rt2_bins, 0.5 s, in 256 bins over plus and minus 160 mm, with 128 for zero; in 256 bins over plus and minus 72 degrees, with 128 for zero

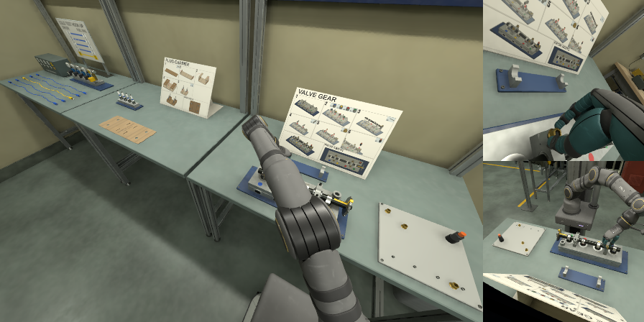R 482 300 106, 0 0 -100, 58 -81 0, 5, tips 12 26 105, 15 50 105, 5 38 53. Base. Camera 11 200 596, 61 34 -71, 49 -87 0

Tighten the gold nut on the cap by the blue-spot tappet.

0 127 128 127 129 129 232 217 128 124 128 127 133 128 128 127 133 128 128 128
